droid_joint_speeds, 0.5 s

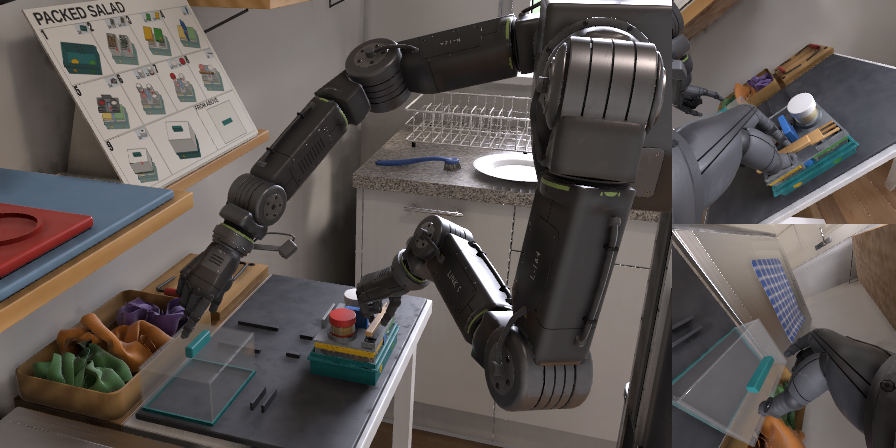R joints 79 8 -121 65 86 -14 -25, 587 53 139, 37 -5 -93, 12 99 0, 48, tips 13 -2 104, 12 80 106, 5 37 63, -9 33 55, -18 33 50. L joints 3 8 -62 107 -23 -73 63, 337 -83 101, 3 -18 -98, -100 9 -5, 2, tips 13 -29 104, 13 -48 106, 5 -38 53, -8 -36 47, -18 -35 43. Torso joints 936. Base. Camera 159 960 684, 22 -90 -37, -97 -23 1

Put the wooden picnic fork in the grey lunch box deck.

[-0.04, -0.03, 0.05, -0.06, 0.09, -0.04, -0.14, 0.41, 0.000, 0.000, 0.000, 0.000, 0.000, 0.000, 0.000, 0.000, 0.000, 0.000, 0.000, 0.000, 0.000, 0.000, 0.000, 0.00, 0.00, 0.00, 0.00, 0.00, 0.01, 0.00, 0.99, 0.000, 0.000, 0.000, 0.000, 0.000, 0.000, 0.000, 0.000, 0.000, 0.000, 0.000, 0.000, 0.000, 0.000, 0.000, 0.002, 0.000, 0.000, 0.000]
